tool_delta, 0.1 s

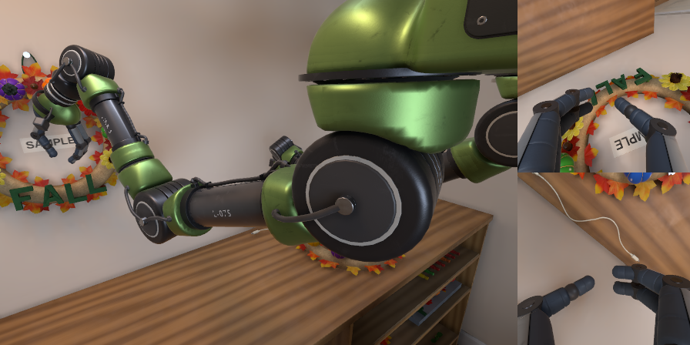R 63 433 1101, -15 96 23, -22 19 -96, 22, tips 0 -20 129, 12 19 130, -12 19 130. L -484 148 645, -28 93 24, -96 -26 -13, 30, tips 0 24 146, 12 -23 147, -12 -23 146. Base. Camera 630, -1 31 95, 100 3 0

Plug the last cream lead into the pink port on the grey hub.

R501499500500500500501t500499499i500500500m500500500 L499499499500500500501t500500500i500500500m500500500 B499531501
